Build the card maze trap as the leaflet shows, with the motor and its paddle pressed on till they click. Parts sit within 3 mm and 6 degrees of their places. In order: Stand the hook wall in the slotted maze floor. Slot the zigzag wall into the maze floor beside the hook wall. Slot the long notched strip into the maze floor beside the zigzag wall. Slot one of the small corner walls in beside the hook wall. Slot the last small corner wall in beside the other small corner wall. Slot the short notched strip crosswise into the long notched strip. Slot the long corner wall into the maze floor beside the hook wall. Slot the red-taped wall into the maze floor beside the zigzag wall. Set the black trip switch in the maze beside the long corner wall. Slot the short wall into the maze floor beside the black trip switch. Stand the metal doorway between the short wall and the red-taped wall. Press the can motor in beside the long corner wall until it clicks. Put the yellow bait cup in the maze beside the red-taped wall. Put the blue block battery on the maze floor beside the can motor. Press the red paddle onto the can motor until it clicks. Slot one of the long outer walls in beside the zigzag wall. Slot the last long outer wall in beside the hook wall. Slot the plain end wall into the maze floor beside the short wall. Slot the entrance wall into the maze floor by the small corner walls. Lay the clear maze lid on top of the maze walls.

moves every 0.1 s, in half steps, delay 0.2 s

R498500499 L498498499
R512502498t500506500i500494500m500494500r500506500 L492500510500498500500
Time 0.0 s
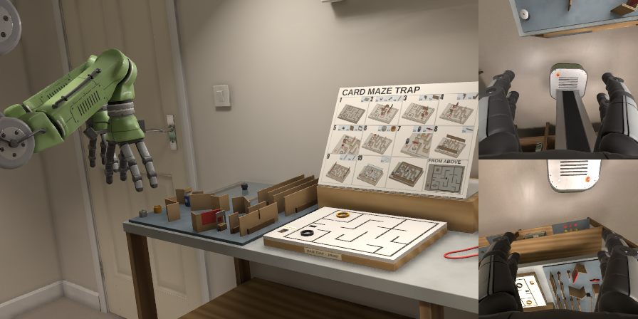C510 R430561558500600500437500578126t518426647i518574647m482574647r482426647e384526503 L403561623500600500563500422126t518574647i518426647m482426647r482574647e339524588

R534508496t500512500i500489500m500489500r500511500 L483504526500494500500
R564514495t500511500i500489500m500489500r500511500 L473508547500488500500
R589520492t500509499i500489499m500489499r500510499 L462510565500484500500
R606524488t500506500i500489500m500489500r500511500 L449514581500476500500
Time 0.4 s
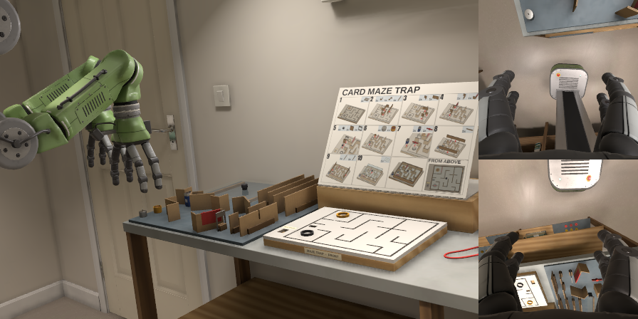C510 R440564557499600500437500578109t518438647i518562647m482562647r482438647e387527506 L399563630500600500567500426126t518574647i518426647m482426647r482574647e338525590

R612526482t500505500i500489500m500489500r500511500e558504533 L436516591502468501500
R613528469t500505500i500488500m500488500r500512500e561502524 L423518592502462501500e486504520
R610526455t500507500i500489500m500489500r500511500 L414518587502456501500
R600526436t500508500i500489500m500489500r500511500 L405518579502454501500
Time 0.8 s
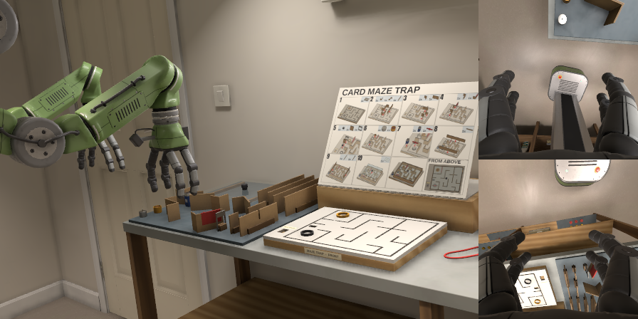C510 R461569554499600500437499578091t518444647i518551647m482551647r482449647e400528513 L387566647500600499581499441126t518574647i518426647m482426647r482574647e336526594

R591526422t500508500i500488500m500488500r500512500 L399518572502454501500e479504515
R579524408t500509500i500488500m500488500r500512500 L393518563502454501500e478500513
R568522398t500509500i500488500m500488500r500512500e521502489 L388518555502454501500e477508510
R559522392t500509500i500488500m500488500r500512500e529502475 L385518547501456503500e487508506
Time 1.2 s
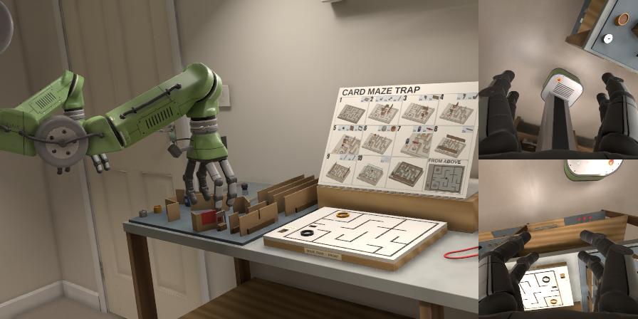C510 R481575539499600500437499578067t518454647i518537647m482537647r482463647e411529512 L367570663501600499596499471126t518574647i518426647m482426647r482574647e332527597

R556520389t500510500i500489500m500489500r500511500 L384516538501460503500
R555520393t500512500i500494500m500494500r500506500 L393516527501468503500
R549518401t500512500i500496500m500496500r500504500 L405514517502474501500
R538514418t500502499i500497499m500497499r500503499 L425510509501482503500
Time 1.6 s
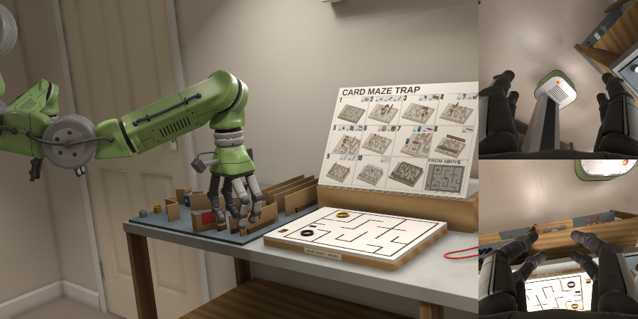C510 R493579516499600501437499578042t518466647i518525647m482525647r482475647e418529507 L343574671501600499600499499126t518574647i518426647m482426647r482574647e327529598

R529510438t500508497i500485495m500485495r500515495 L445506504501490503500
R516506463t500503500i500499500m500499500r500501500 L467504502501494503500
R506502485i500503501m500503501 L485502500
Rt500502501
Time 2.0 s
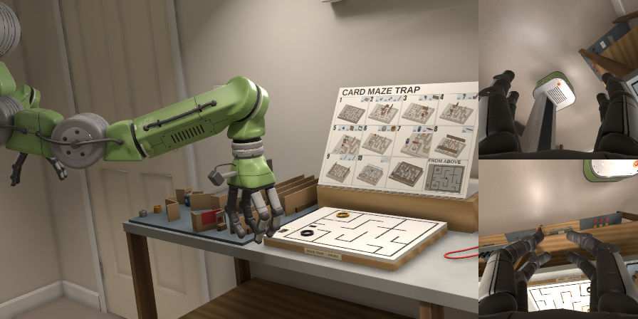C510 R500582503500600500437499578026t518475646i518517645m482517645r482482645e424529503 L331576673500600500600500509126t518574647i518426647m482426647r482574647e324530598

hold
hold
Rr500499500
hold
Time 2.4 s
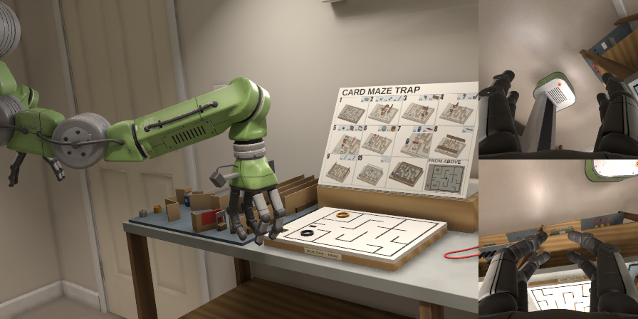C510 R500582503500600500437500578030t518477646i518523647m482523647r482478647e423529503 L331576673500600500600500509126t518574647i518426647m482426647r482574647e324530598

R496498499 L496498499
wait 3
B503500501
B510499503
B520498507
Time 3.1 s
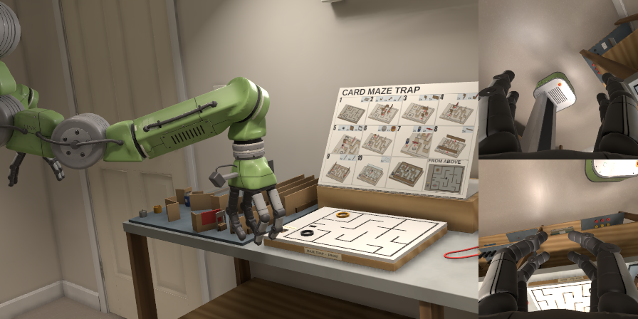C510 R500582503500600500437500578030t518477646i518523647m482523647r482477647e424529503 L331575673500600500600500509126t518574647i518426647m482426647r482574647e324530598

B530497510
B539496513
B546495515
B551495517
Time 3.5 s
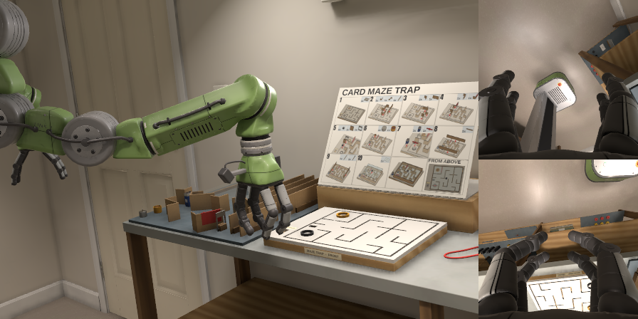C510 R510581513500600500435500576030t518477646i518523647m482523647r482477647e434529511 L336575678500600500599500512126t518574647i518426647m482426647r482574647e332530604

B555495519
B556495519
B555495519
B553495518
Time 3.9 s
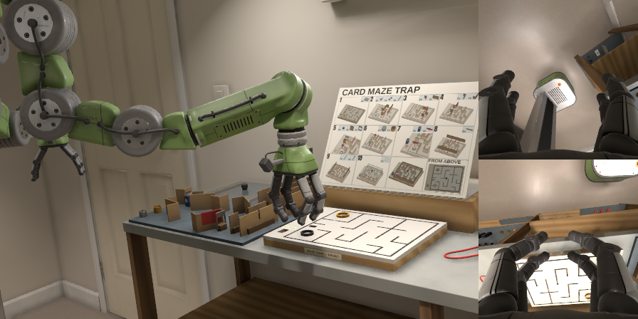C510 R527582533500600500432500573030t518477646i518523647m482523647r482477647e454529529 L347575690500600500599500516126t518574647i518426647m482426647r482574647e347530616

B549496516
B542496514
B534497512
B526497509
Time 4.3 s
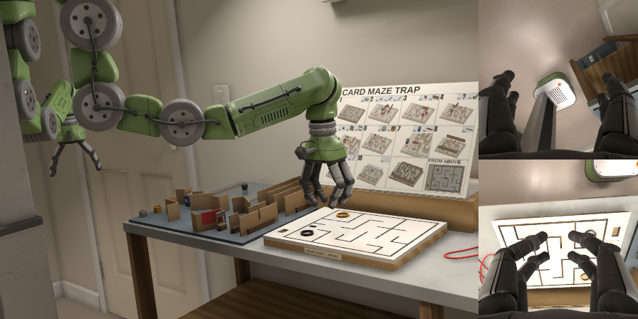C510 R545582555500600500428500570030t518477646i518523647m482523647r482477647e470529546 L357576702500600500598500521126t518574647i518426647m482426647r482574647e360530628

B516498505
hold
hold
hold
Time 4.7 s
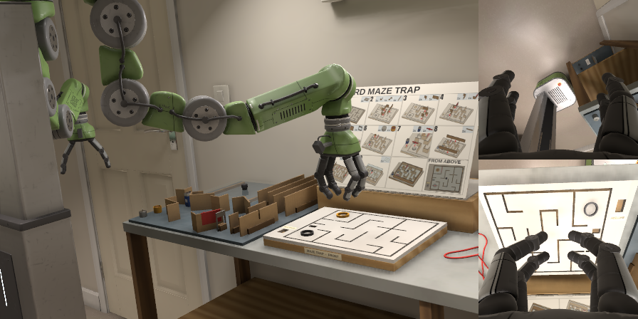C510 R553582565500600500427500568030t518477646i518523647m482523647r482477647e476529553 L361576708500600500597500524126t518574647i518426647m482426647r482574647e364530632

hold
hold
hold
hold
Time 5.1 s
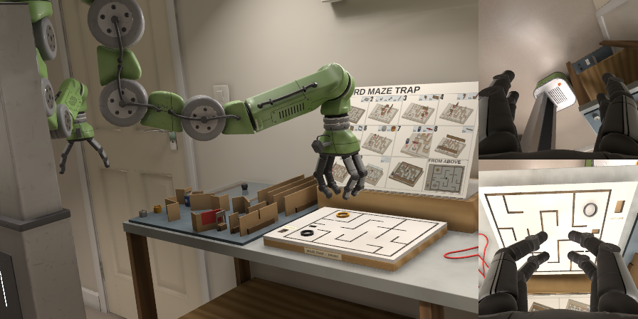C510 R551582564500600500427500568030t518477646i518523647m482523647r482477647e476529553 L360575707500600500597500524126t518574647i518426647m482426647r482574647e364530633

hold
hold
R479498516500502500500i500499500m500499500r500501500
R460500542500506500500t500504500i500495500m500495500r500505500
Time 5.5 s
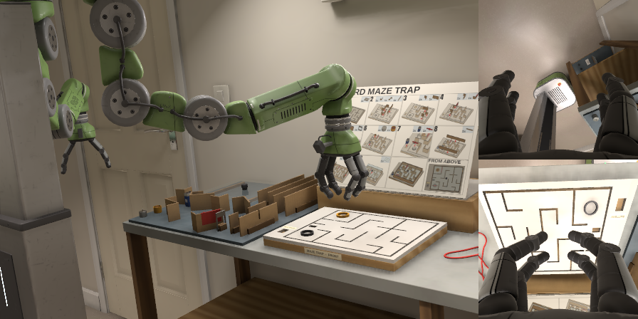C510 R552582564500600500427500568030t518477646i518523647m482523647r482477647e476529553 L360576708500600500597500524126t518574647i518426647m482426647r482574647e364530632

R439504566500510500500
R424504584500516500500i500495500m500495500r500505500
R412506593500520500500t500500501i500499500m500499500r500501500
R409506598502522501500t500507498i500489496m500489496r500511496
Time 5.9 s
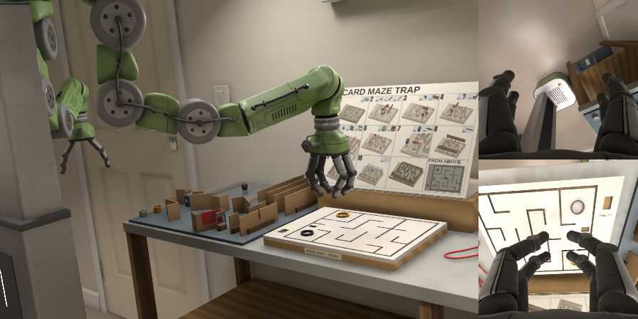C510 R543583574500600500431500572022t518481646i518519647m482519647r482481647e467532556 L360575708500600500597500524126t518574647i518426647m482426647r482574647e364530633

R407506599502526501500t500501500i500499500m500499500r500501500
R407506599502528501500t500504498i500494498m500494498r500507498
R408506600502530501500t500510497i500486495m500486495r500514495
R408508600501530503500t500500501i500503501m500503501r500497501
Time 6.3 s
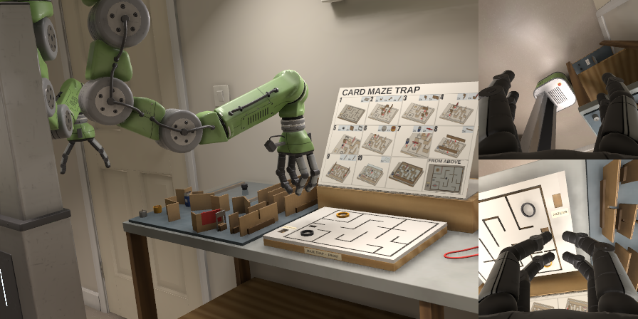C510 R524584595501600499444501583013t518484646i518513645m482513645r482487645e457537558 L360576708500600500597500524126t518574647i518426647m482426647r482574647e364530633

R408506600501530503500t500497502
R408506600502530501500
R408506600503530502500e488506530
R408506600503530502500
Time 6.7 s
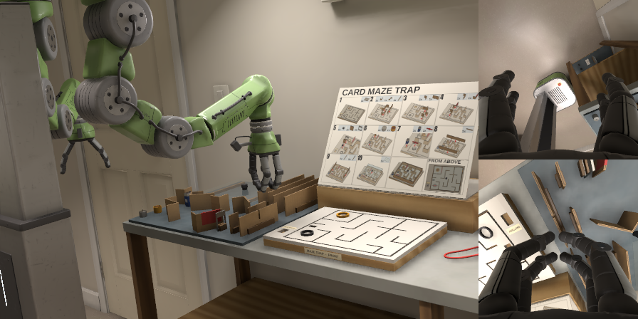C510 R505585616501600499463501593013t518485646i518514646m482514646r482486646e452540563 L360576708500600500597500524126t518574647i518426647m482426647r482574647e364530633

R408504600502530501500
R408504600502528501500
R408506600503526502500
R409506598503524502500
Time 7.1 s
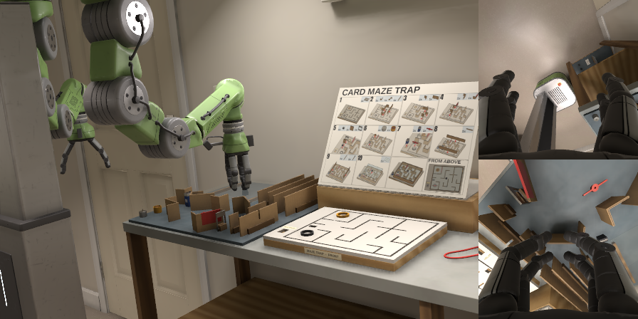C510 R486587637501600499484501599017t518484647i518516646m482516646r482484646e450541573 L360576708500600500597500524126t518574647i518426647m482426647r482574647e364530632

R414504594503522499500
R421504586502518501500
R438506568503512502500
R457506547503506502500
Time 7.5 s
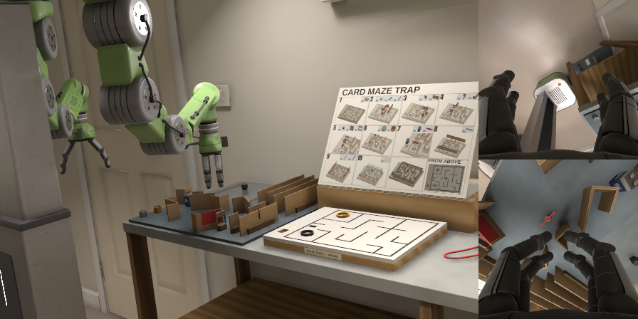C510 R467588657501600499501501600017t518484647i518516646m482516646r482484646e447539586 L360576708500600500597500524126t518574647i518426647m482426647r482574647e364530632

R478504522
R493500505502502501500
hold
R501498498503500499500
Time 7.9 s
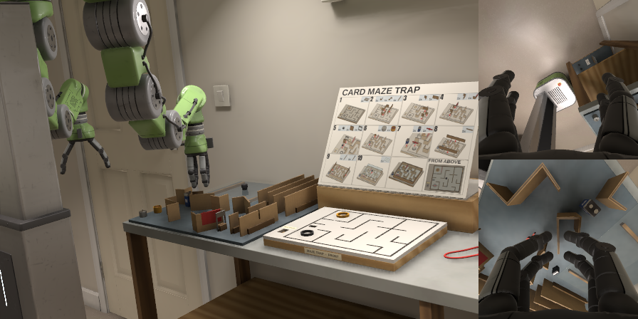C510 R459590666500600499505501600017t518484647i518516646m482516646r482484646e446538591 L360576708500600500597500524126t518574647i518426647m482426647r482574647e364530632

R501498498
R499498497
hold
R499508497e501504503 L501508498e501510503
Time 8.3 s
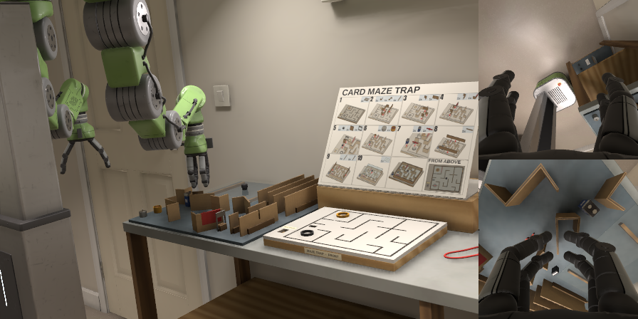C510 R460590666500600500505500600017t518484647i518516646m482516646r482484646e446538591 L360576708500600500597500524126t518574647i518426647m482426647r482574647e364530632

R501520498e501516503 L501520498e501522503
R500526496e501526503 L499526497e499528502
R501518498e501520503 L500518496e500522500
hold
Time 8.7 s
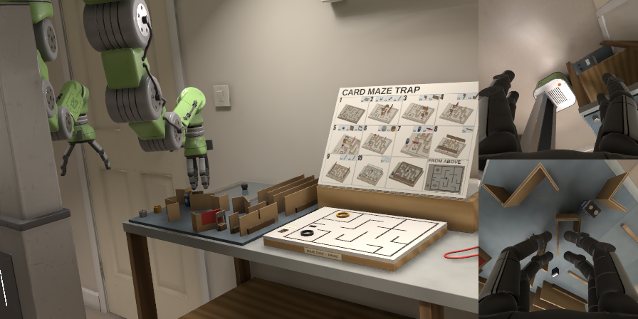C510 R460593666500600500506500600017t518484647i518516646m482516646r482484646e446542591 L360579708500600500597500523126t518574647i518426647m482426647r482574647e364533633

hold
L499498497
hold
hold
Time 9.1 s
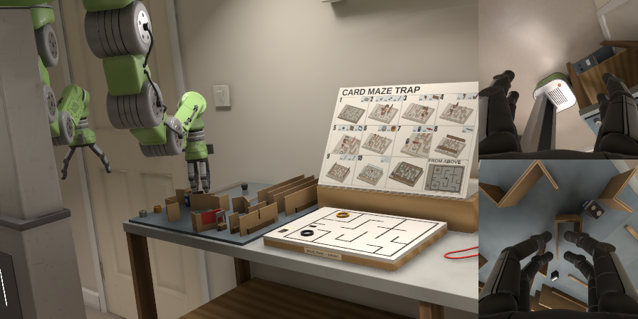C510 R460594666500600500505500600017t518484647i518516646m482516646r482484646e446542591 L360580708500600500597500524126t518574647i518426647m482426647r482574647e364534632

R500514496t500505500i500496500m500496500r500504500
R501528494
R501530494t500505500i500496500m500496500r500504500
R500522496t500505500i500496500m500496500r500505500
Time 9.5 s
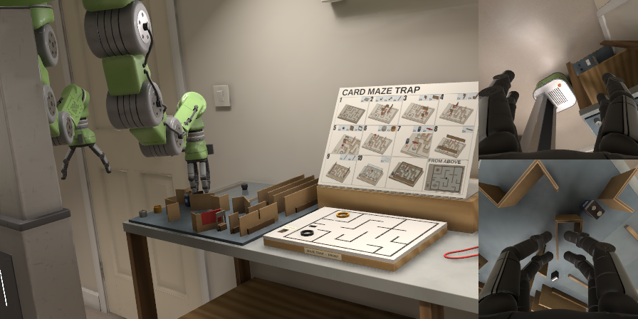C510 R460596666500600500505500600013t518486647i518515646m482515646r482485646e446543590 L360580708500600500597500524126t518574647i518426647m482426647r482574647e364534633

R500512496t500505500i500496500m500496500
Rt500505500i500496500m500496500r500505500
Rt500505500i500496500m500496500r500505500
R499500497t500500499i500501500m500495500r500505500
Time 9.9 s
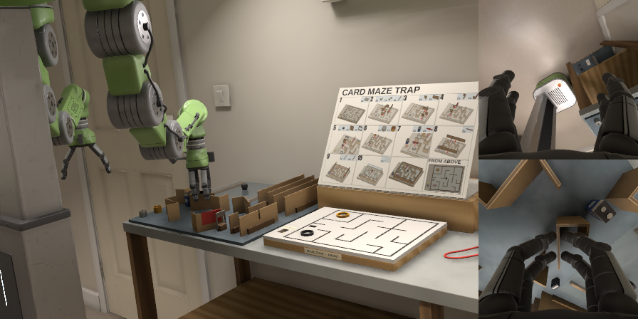C510 R460601666500600500505500600003t518492647i518511646m482510646r482490646e446544590 L360580708500600500597500524126t518574647i518426647m482426647r482574647e364534633

Rt500506497i500491496m500492496r500508496
Rt500518490i500474486m500476486r500524486
Rt500528483i500461474m500463473r500537473
Rt500530480i500459470m500460470r500540469
Rr500539470
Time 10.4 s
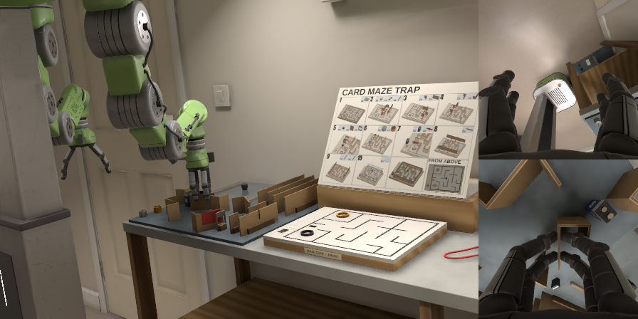C510 R460601666500600500505500600000t518495646i518508646m482507646r482494646e446545590 L360580708500600500597500524126t518574647i518426647m482426647r482574647e364534633

hold
R502498497
hold
R502498497
hold
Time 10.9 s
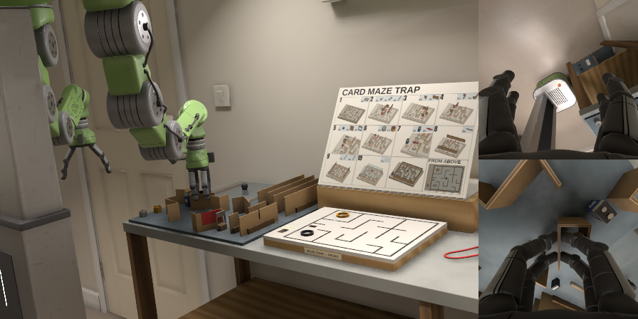C510 R460601666500600500505500600000t518495646i518508646m482507645r482494645e446545590 L360580708500600500597500524126t518574647i518426647m482426647r482574647e364534633

hold
hold
R499482497
R499462497
R501436498
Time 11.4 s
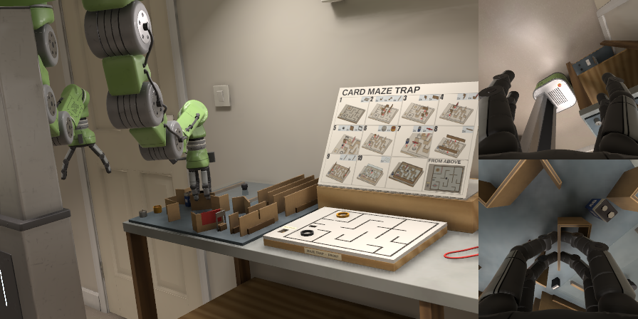C510 R460600665500600500505500600000t518495646i518508646m482507645r482494645e446544589 L360580708500600500597500524126t518574647i518426647m482426647r482574647e364534633

R507418492
R532422465499496502500
R558442434499490502500
R581470411497486501500
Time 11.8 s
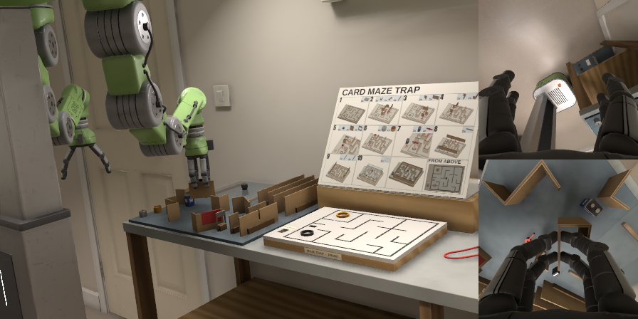C510 R462585663500600501504499600000t518495646i518508646m482507645r482494645e447541589 L360580708500600500597500524126t518574647i518426647m482426647r482574647e364534633

R592488400498482499500
R596498396498480499500
R595500398497478501500
R595502398497476501500
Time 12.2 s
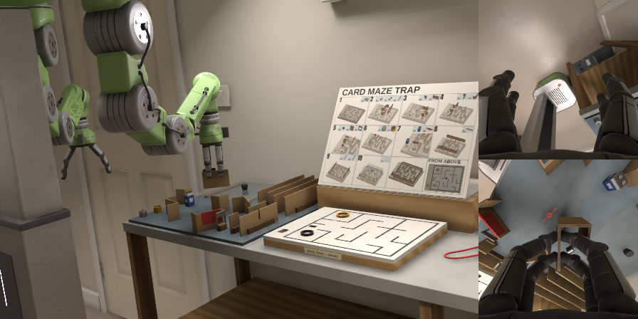C510 R478581647500600501494498600000t518495646i518508646m482507645r482494645e451541576 L360580708500600500597500524126t518574647i518426647m482426647r482574647e364534633

R594502397498474499500
R592500396497474498500
R593500394497474498500
R593500394498472499500
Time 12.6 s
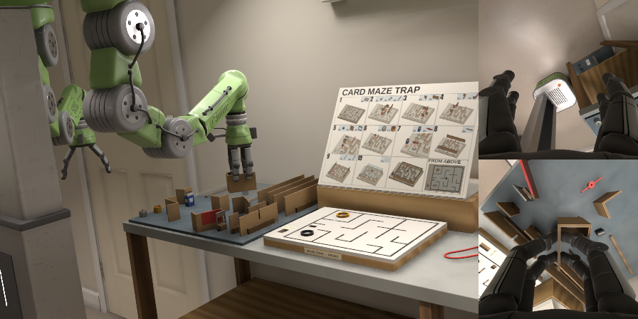C510 R497581626499600501477498597000t518495646i518508646m482507645r482494645e453540565 L360580708500600500597500524126t518574647i518426647m482426647r482574647e364534633

R591502393498472499500
R589500392498472499500
R586500390498472499500
R586500390499472497500
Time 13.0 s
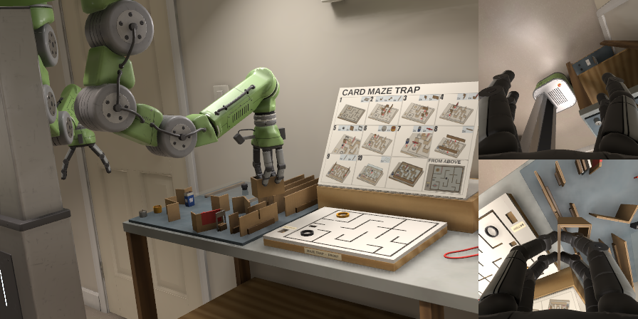C510 R519581602499600501456499590000t518495646i518508646m482507645r482494645e457538560 L360580708500600500597500524126t518574647i518426647m482426647r482574647e364534633

R584500389499474497500
R587500388497476498500
R587502388497478498500
R583508391498478499500
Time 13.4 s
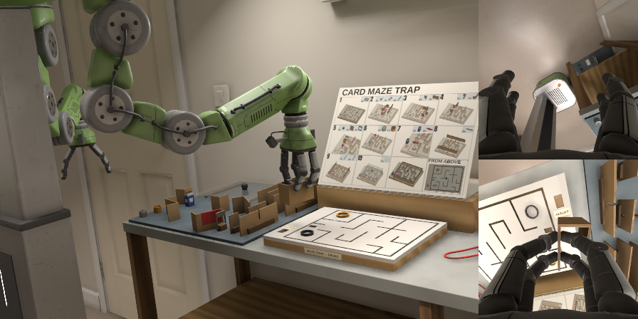C510 R534581582499600501441499581000t518495646i518508646m482507645r482494645e466535556 L360580708500600500597500524126t518574647i518426647m482426647r482574647e364534633

R580518396499480497500
R561540417499484497500
R540556442499490497500
R520554470499494497500
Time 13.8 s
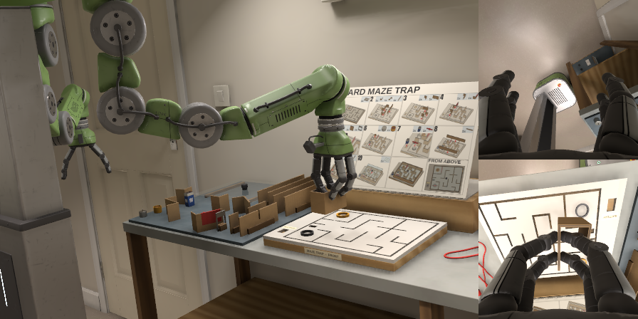C510 R553585559499600500429499571000t518495646i518508646m482507645r482494645e478533551 L360580708500600500597500524126t518574647i518426647m482426647r482574647e364534633

R507540488499496497500
R500520496
hold
R498500499
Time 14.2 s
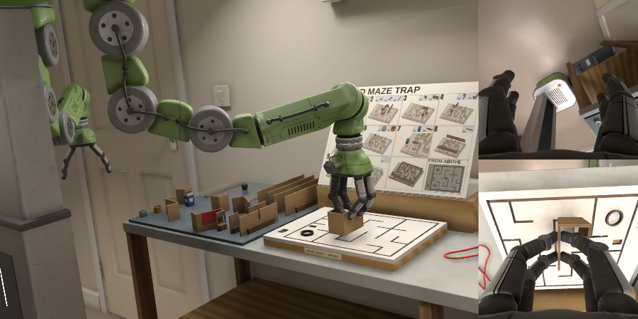C510 R556594555499600500427499568000t518495646i518508646m482507645r482494645e479536550 L360580708500600500597500524126t518574647i518426647m482426647r482574647e364534633

hold
hold
hold
hold
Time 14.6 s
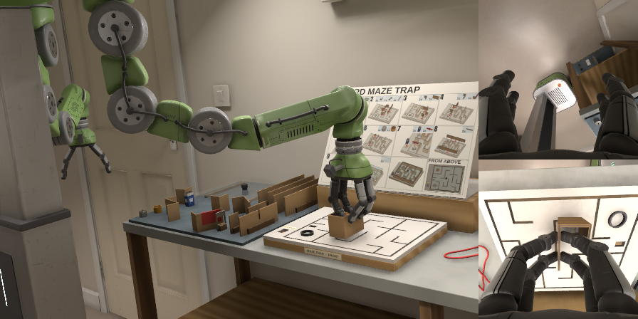C510 R556594555500600500427500568000t518495646i518508646m482507645r482494645e479536550 L360580708500600500597500524126t518574647i518426647m482426647r482574647e364534633

hold
R496498500
hold
R497498501
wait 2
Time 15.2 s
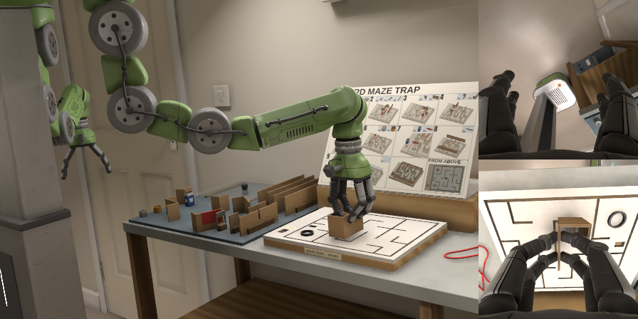C510 R556594555500600500427500568000t518495646i518508646m482507645r482494645e479536550 L360580708500600500597500524126t518574647i518426647m482426647r482574647e364534633

R498500499
R503500499500498500500
R507502500499496502500
R510502499499496502500
R510502499500496500500
R508502498500496500500
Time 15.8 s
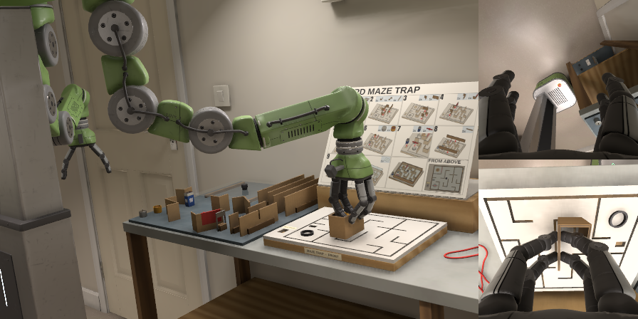C510 R557595555499600499425500567000t518495646i518508646m482507645r482494645e481535550 L360580708500600500597500524126t518574647i518426647m482426647r482574647e364534633

R503502499
R500502500
R498504499
R498504499
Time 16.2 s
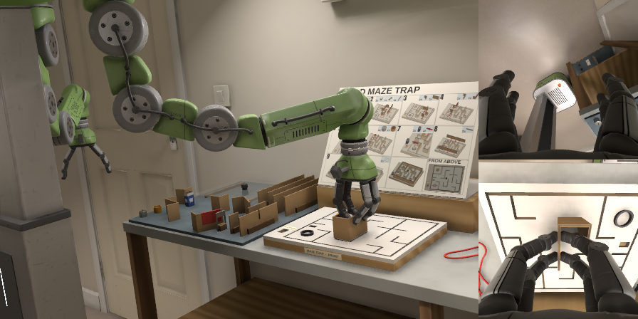C510 R558596555499600499424499565000t518495646i518508646m482507645r482494645e482535550 L360580708500600500597500524126t518574647i518426647m482426647r482574647e364534633

R498504499
R498506499
R498508499
R498506499
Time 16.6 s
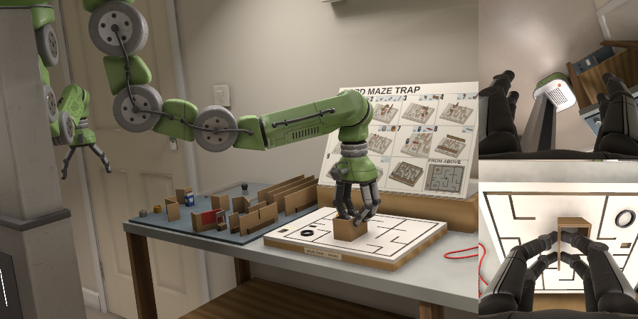C510 R558597555499600499424500565000t518495646i518508646m482507645r482494645e482536550 L360580708500600500597500524126t518574647i518426647m482426647r482574647e364534633

R498504499
R498504499
hold
hold
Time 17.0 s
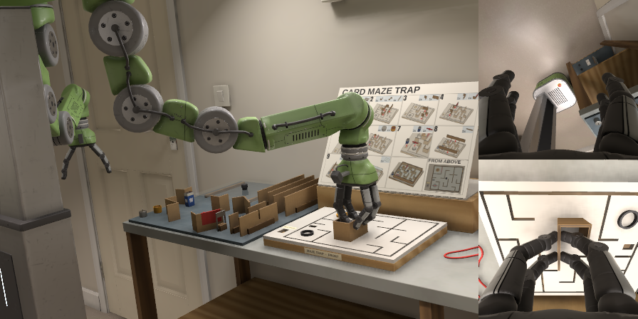C510 R559598555499600499424500565000t518495646i518508646m482507645r482494645e482536550 L360580708500600500597500524126t518574647i518426647m482426647r482574647e364534633

Rt500527482i500461471m500463473r500537473
Rt500514493i500479489m500480490r500520490
Rt500499500i500499500m500499500r500501500
Ri500501500m500501500r500499500
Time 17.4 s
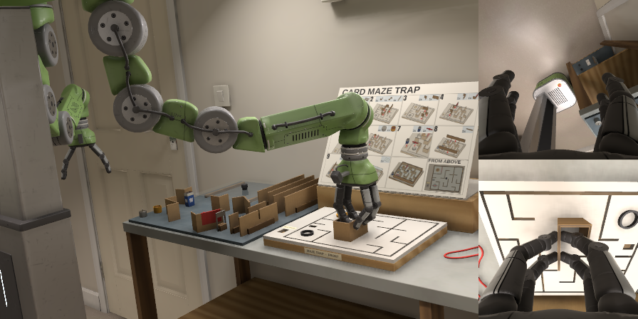C510 R559598555499600499424500565000t518495646i518508646m482507645r482494645e482536550 L360580708500600500597500524126t518574647i518426647m482426647r482574647e364534633

Rt500499500i500501500m500501500r500499500
Rt500499499i500501499m500501499r500499499
Rt500497500i500502500m500502500r500498500
Rt500491500i500507500m500508500r500492500
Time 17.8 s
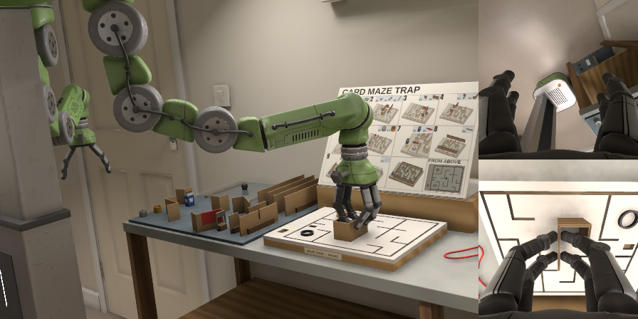C510 R559598555499600499424500565002t518493646i518511646m482510646r482491646e482536550 L360580708500600500597500524126t518574647i518426647m482426647r482574647e364534633

Rt500491501i500508501m500508501r500492501
Rt500494500i500505500m500505500
Rt500498500i500501500m500501500
Ri500499500r500499500 L498500499
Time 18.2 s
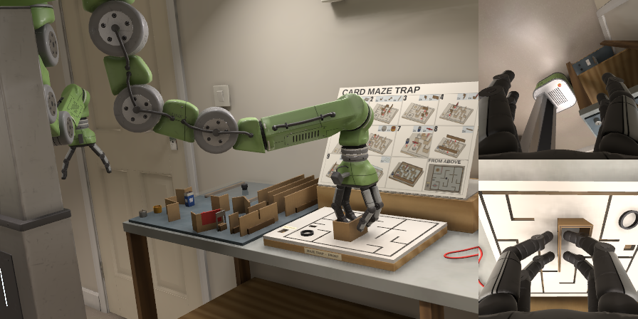C510 R559599555499600499424500565018t518483646i518518646m482517646r482484647e482536550 L360580708500600500597500524126t518574647i518426647m482426647r482574647e364534633

hold
R498482499m500500501
R498456499
R481444521498496499500
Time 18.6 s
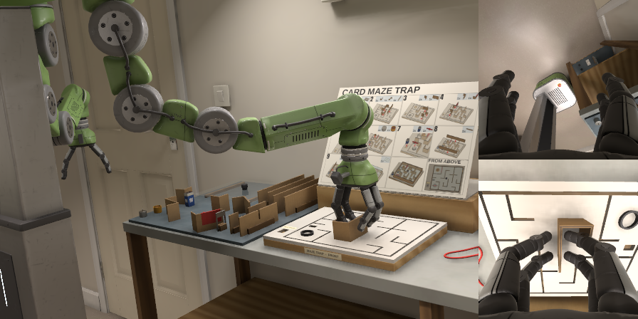C510 R558598555499600499424499565017t518483646i518517646m482516646r482483647e482536550 L360580708500600500597500524126t518574647i518426647m482426647r482574647e364534633

R450452559500488500500
R424472588499480502500
R412486602499476502500
R409496607501472503500
